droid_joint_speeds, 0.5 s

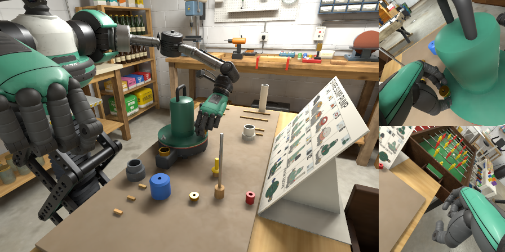R joints 86 73 -62 100 78 -75 22, 535 -358 1125, 0 1 -100, 100 7 0, 14, tips 18 26 107, 17 68 108, 7 43 74, -10 41 66, -22 39 60. L joints 86 39 -97 67 132 -71 -76, 515 140 912, -16 -6 -98, 7 99 -7, 27, tips 16 -23 125, 24 -68 125, 6 -63 126, -10 -40 66, -22 -39 59. Torso joints 291. Base. Camera 753 -484 1254, -38 82 -43, 91 41 -3

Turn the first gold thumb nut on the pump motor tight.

[0.00, -0.01, 0.00, 0.00, 0.00, -0.01, 0.00, 0.85, 0.000, 0.000, 0.000, 0.000, 0.000, 0.000, 0.000, 0.000, 0.000, 0.000, 0.000, 0.000, 0.000, 0.000, 0.000, 0.04, 0.20, -0.07, 0.32, -0.08, 0.40, 0.41, 0.98, 0.004, -0.038, -0.011, -0.002, 0.019, -0.006, 0.000, 0.017, -0.007, 0.000, 0.000, -0.003, 0.001, 0.000, -0.003, -0.001, 0.000, 0.000, 0.000]
